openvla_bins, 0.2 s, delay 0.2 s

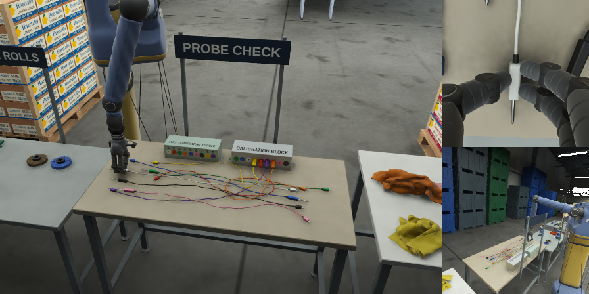R -481 106 1886, 0 85 53, -19 52 -83, 7, tips 0 -16 175, 15 14 177, -15 14 177. Base. Camera 1123, 0 -84 -54

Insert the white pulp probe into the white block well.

149 109 112 135 148 137 0 128 128 128 128 128 128 128 128 128 128 128 128
